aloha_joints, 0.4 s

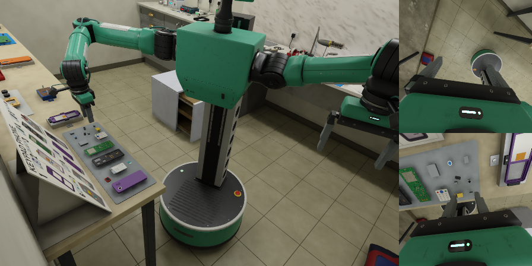R joints 96 81 -103 122 -89 84 -118, 432 -408 930, -6 4 -100, -37 -93 -2, 44. L joints 148 68 -130 95 110 -103 22, 512 497 1191, 0 0 -100, 0 -100 0, 110. Torso joints 619. Base. Camera 1050 346 1521, -75 -30 -58, -43 90 9
[2.575, 1.184, -2.271, 1.658, 1.925, -1.795, 0.387, 1.00, 1.674, 1.416, -1.801, 2.129, -1.555, 1.469, -2.059, 0.40, 0.619, 0.000, 0.000, 0.000]

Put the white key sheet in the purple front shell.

[2.575, 1.185, -2.270, 1.659, 1.925, -1.796, 0.388, 1.00, 1.600, 1.271, -1.803, 2.240, -1.683, 1.399, -1.789, 0.40, 0.619, 0.000, 0.000, 0.000]
